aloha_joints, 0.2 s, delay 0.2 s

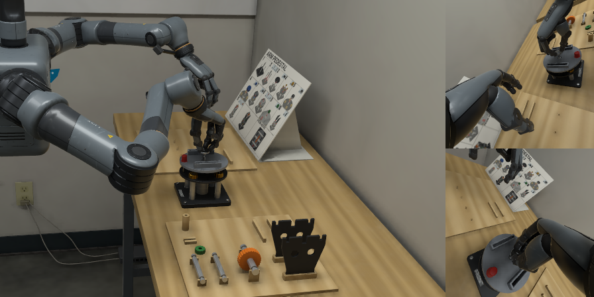R joints 54 49 -54 122 48 -74 47, 542 -13 1014, -1 1 -100, 86 51 0, 11, tips 17 31 123, 24 57 124, 6 60 124, -13 42 57. L joints 44 80 -34 122 84 -63 13, 557 206 1074, -1 0 -100, -78 63 1, 75, tips 17 -1 123, 28 -92 125, 6 -92 124, -13 -40 67. Torso joints 672. Base. Camera 171 -1664 1723, 23 89 -39, 97 -22 6
[0.768, 1.395, -0.586, 2.132, 1.468, -1.092, 0.227, 0.78, 0.017, -0.001, 0.123, 0.028, -0.092, 0.125, 0.006, -0.092, 0.124, -0.013, -0.040, 0.067, 0.936, 0.850, -0.942, 2.127, 0.831, -1.298, 0.828, 0.12, 0.017, 0.031, 0.123, 0.024, 0.057, 0.124, 0.006, 0.060, 0.124, -0.013, 0.042, 0.057, 0.672, 0.000, 0.000, 0.000]

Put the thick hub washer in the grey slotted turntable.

[0.768, 1.395, -0.586, 2.131, 1.468, -1.092, 0.227, 0.79, 0.017, -0.001, 0.123, 0.027, -0.093, 0.125, 0.006, -0.093, 0.124, -0.013, -0.040, 0.067, 0.937, 0.842, -0.950, 2.117, 0.829, -1.299, 0.826, 0.00, 0.018, 0.038, 0.121, 0.024, 0.054, 0.123, 0.006, 0.056, 0.122, -0.013, 0.042, 0.058, 0.672, 0.000, 0.000, 0.000]
